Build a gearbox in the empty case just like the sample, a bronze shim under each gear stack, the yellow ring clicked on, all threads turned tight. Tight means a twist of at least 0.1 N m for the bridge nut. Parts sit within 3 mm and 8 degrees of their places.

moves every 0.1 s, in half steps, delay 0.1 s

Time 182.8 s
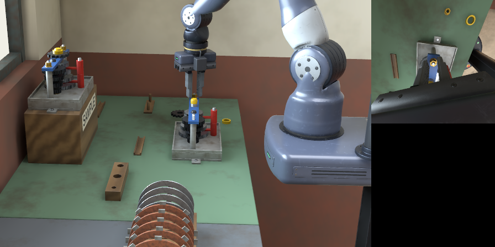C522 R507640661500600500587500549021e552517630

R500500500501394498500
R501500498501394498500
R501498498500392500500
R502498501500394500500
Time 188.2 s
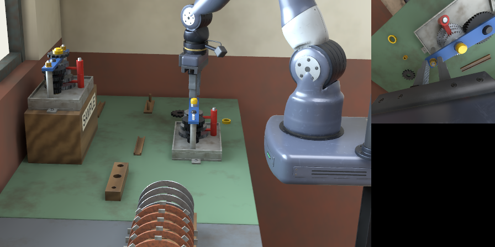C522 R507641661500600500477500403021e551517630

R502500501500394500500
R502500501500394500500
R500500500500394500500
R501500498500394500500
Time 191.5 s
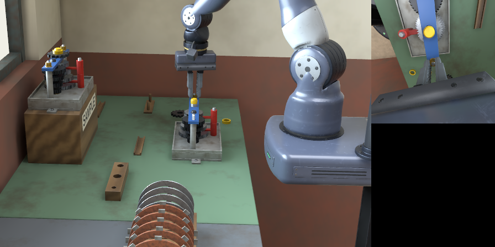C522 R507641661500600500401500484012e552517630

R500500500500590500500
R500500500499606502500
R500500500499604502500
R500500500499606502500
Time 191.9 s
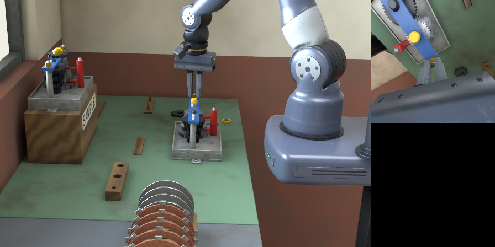C522 R507641661500600500407500537012e551517630

R500500500500608500500
R500500500500606500500
R500500500502606501500
R500500500502608501500
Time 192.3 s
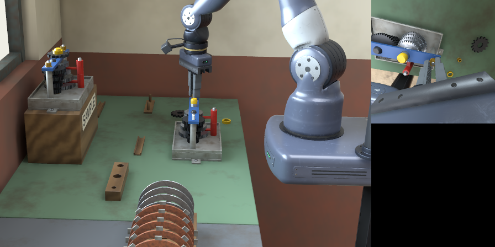C522 R507641661500600500452500588012e551517630

R500500500499608502500
R500500500499604502500
R500500500499606502500
R500500500502606501500
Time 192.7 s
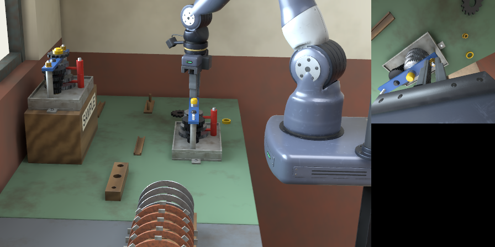C522 R507641661500600500540500592012e551517630

R500500500502608501500
R500500500499608502500
R500500500499606502500
R500500500500606503500
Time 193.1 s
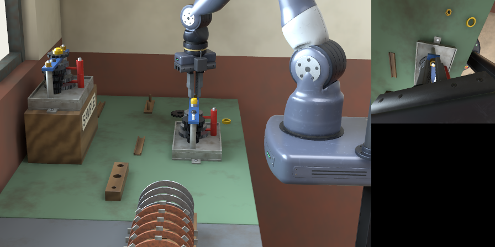C522 R507641661500600500594500534012e551517630

R500500500502606501500
R500500500500608500500
R500500500499606502500
R500500500499608502500
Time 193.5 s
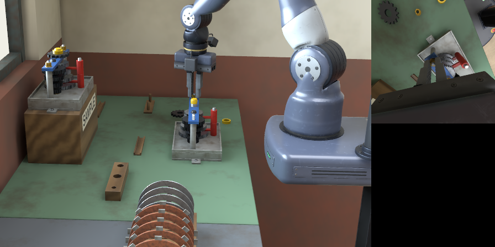C522 R507641661501600500590500457012e551517630

R500500500500606503500
R500500500502604501500
R500500500500606500500
R500500500500606500500
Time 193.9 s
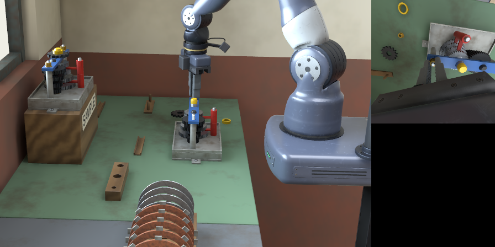C522 R507641661500600500540500408012e551517630

R500500500499600502510
R500500500499564502509
hold
hold
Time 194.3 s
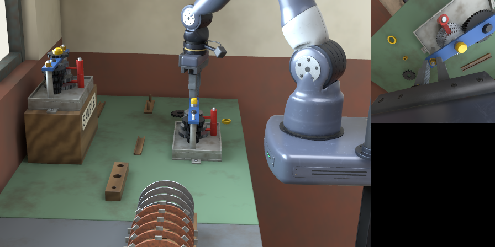C522 R507641661500600499466499406022e551517630

R503498500501492498500
R503498500501456498500
R500500500500418500500
R500500500500400500500
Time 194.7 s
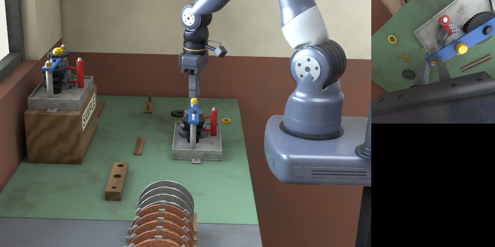C522 R507641661500600500478500403021e551517630

R500500500500398500500
R500500500500396500500
R500500500500396500500
R503498500500396500500
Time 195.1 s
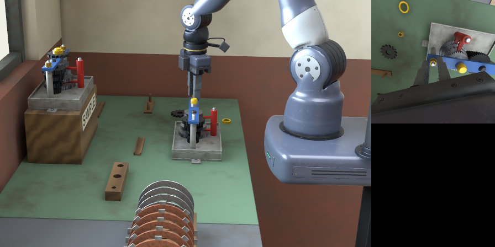C522 R507641661500600500552500414021e551517630

R503498500500398500500
R500500500500396500500
R500500500501396498500
R500500500501396498500
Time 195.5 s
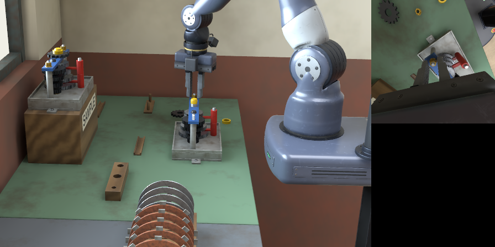C522 R507641661500600500597500476021e551517630

R500500500500398500500
R502500501500398500500
R503498500500396500500
R501498498501396498500
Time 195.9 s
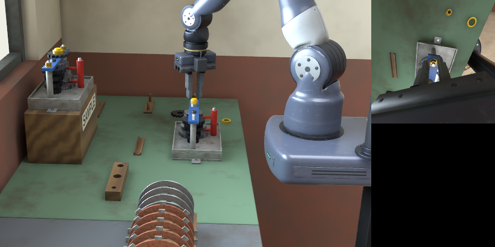C522 R507641661500600500585500552021e551517630

R500500500501402498500
R500500500500438500500
hold
hold
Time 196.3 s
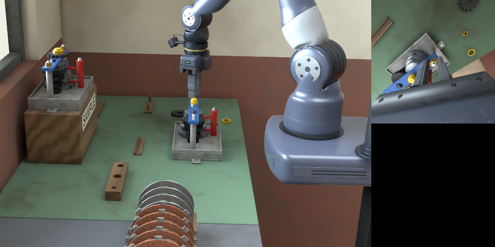C522 R507641661500600500536500593021e551517630

R500500500500500500487
hold
hold
hold
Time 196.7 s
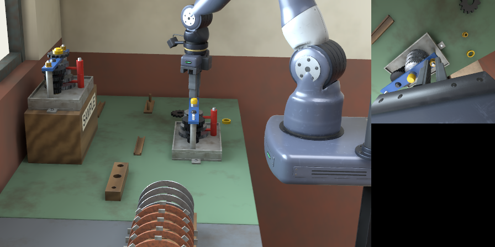C522 R507641661500600500535500594013e551517630

R503500500500508500500
R503500500500542500500
R503500500500580500500
R501500498500598500500
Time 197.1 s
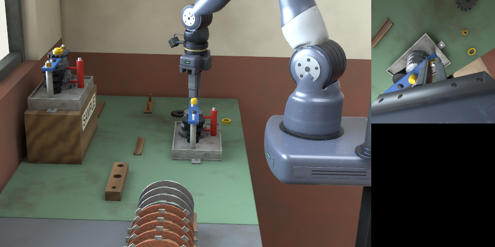C522 R507641661500600500548500588012e551517630

R501500498500602500500
R501500498499600502500
R501500498499598502500
R500500500499602502500
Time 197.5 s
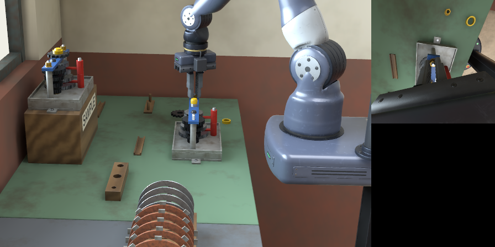C522 R507641661500600500595500533012e551517630

R500500500499602502500
R500500500499600502490
R500500500500600500500
R500500500500600500500
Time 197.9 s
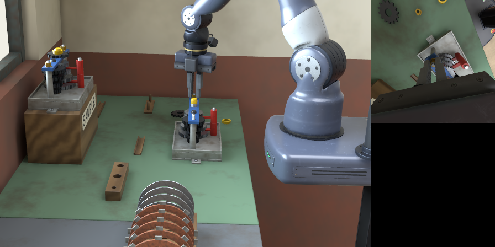C522 R507641661500600500591500458012e551517630

R500500500499600502500
R500500500500600503500
R500500500502596501500
R500500500500580500500
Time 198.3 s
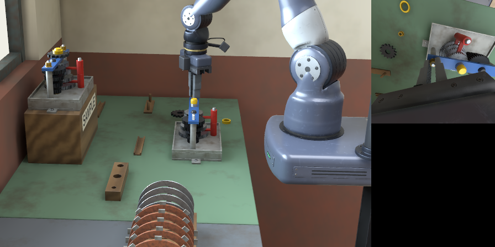C522 R507641661500600500537500407012e551517630

R500500500500566500500
R500500500500558500500
R500500500502552501500
R500500500502532501500
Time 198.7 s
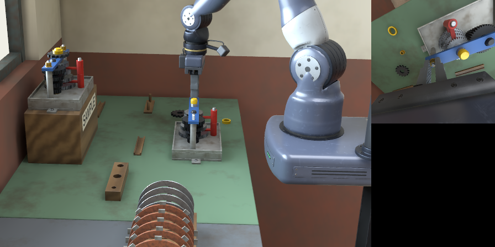C522 R507641661501600500484500401012e551517630

hold
hold
R500500500500502500510
hold
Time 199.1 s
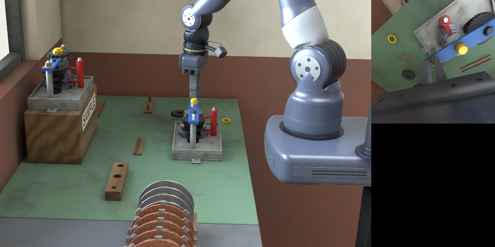C522 R507641661500600500471500404012e551517630

hold
hold
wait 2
R500486500
R502472501500496500500
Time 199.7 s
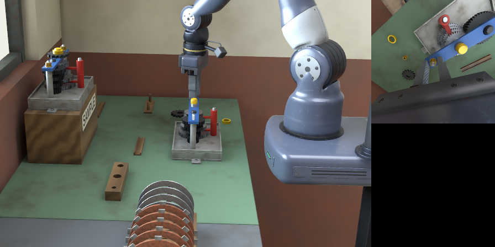C522 R507641661500600500470500405022e551517630

R504462505500472500500
R503460512500448500503
R506472525500434500500
R511490538500428500500
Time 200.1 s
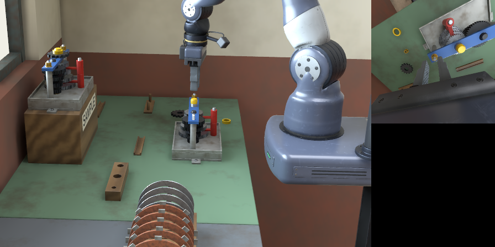C522 R508635662500600500484500401022e556515627

R512506544500426500500
R512518541498428499504
R510522540501428498500
R511524538501428498500
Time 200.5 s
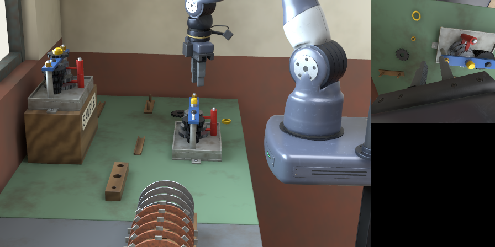C522 R510635671500600499543499410029e555516632

R511526536500428500500
R511530536500428500503
R509530534500428500500
R509532532500426500500
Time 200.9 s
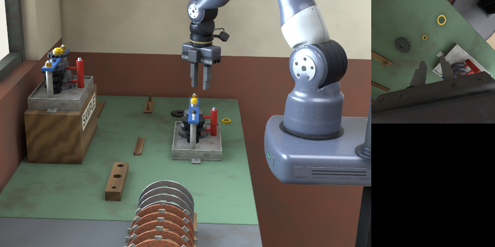C522 R512640678500600499580500440032e552519639

R508536529500426500500
R508538526503428500500
R506540522503428500500
R505542516500428500500
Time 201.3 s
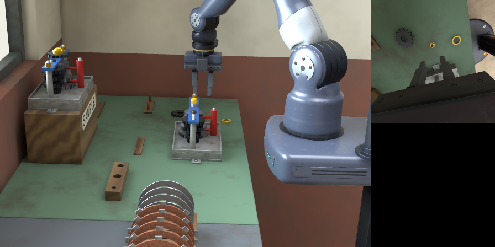C522 R514648686500600500600500498032e549524646

R505542514500428500500
R503542510500428500500
R501538506500438500500
R500530503500452500500
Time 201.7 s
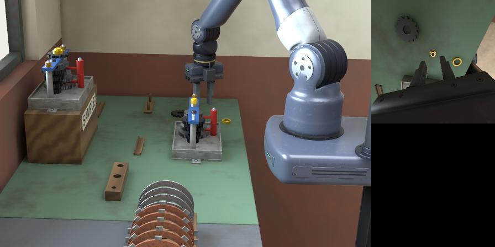C522 R515658689500600500587500550032e545529652

R502516501502472501500
hold
hold
hold
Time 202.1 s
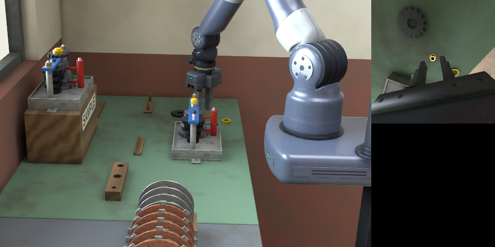C522 R515662689500600500572500569032e544531655

hold
R500514500500496500495
R500530500500490500490
R500532500
R501526498
